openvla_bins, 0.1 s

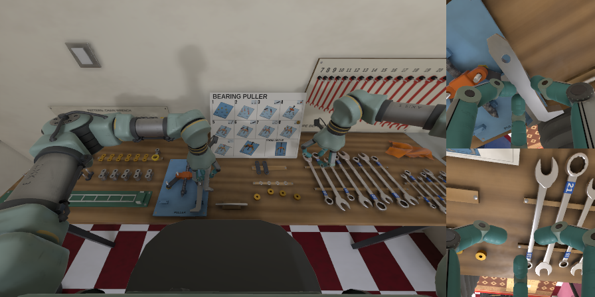R 374 41 601, 0 68 73, 92 29 -27, 35, tips 0 -26 133, 22 13 133, -22 13 133. L -68 102 573, 5 68 73, 100 -2 -5, 16, tips 0 22 146, 10 -9 143, -9 -9 143. Base. Head 0 46. Camera 567, 0 -69 -73

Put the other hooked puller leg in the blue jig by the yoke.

128 128 128 128 128 128 64 128 128 128 128 128 128 128 128 128 107 133 124 128 128 128 2 128 128 128 128 128 128 128 128 128 128 128 128 128 128
